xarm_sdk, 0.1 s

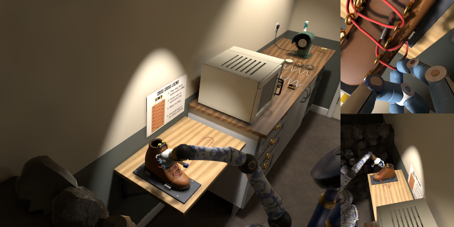R 685 93 974, 60 -30 -74, 28 95 -16, 13, tips 0 27 99, 8 4 146, -7 3 146. Base. Camera 121 1125 2038, 38 -75 -54, -87 -48 5
arm.set_servo_cartesian([685.4, 93.0, 974.0, -168.0, 40.6, 171.7])
arm.set_gripper_position(78)
arm.move_thumb(0.0, 27.3, 98.7)
arm.move_index(7.6, 3.6, 146.3)
arm.move_middle(-7.1, 3.0, 145.9)
base.move(0.0, 0.0, 0.0)

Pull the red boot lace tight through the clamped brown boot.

arm.set_servo_cartesian([682.4, 99.1, 977.7, -171.5, 41.7, 171.9])
arm.set_gripper_position(61)
arm.move_thumb(0.0, 27.5, 99.0)
arm.move_index(5.3, 3.4, 144.7)
arm.move_middle(-5.1, 3.0, 145.0)
base.move(-0.1, 0.0, 0.0)
